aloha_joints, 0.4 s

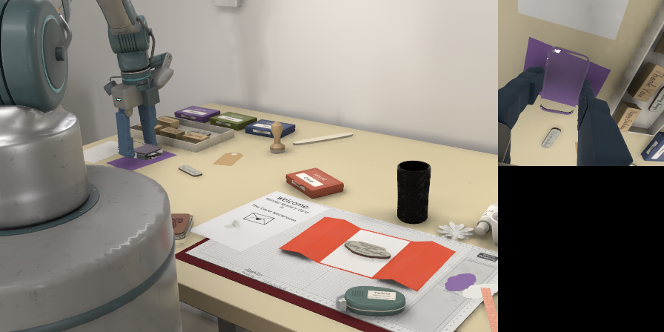R joints 6 70 57 -4 49 131, 763 -90 28, 6 -6 -100, 71 -70 9, 54. Torso joints 198. Camera -735 -215 511, 94 -6 -35, -8 -100 -5
[0.103, 1.227, 0.994, -0.077, 0.850, 2.292, 0.60, 0.198]

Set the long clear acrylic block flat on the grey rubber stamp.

[0.104, 1.175, 1.010, -0.074, 0.888, 2.287, 0.49, 0.199]
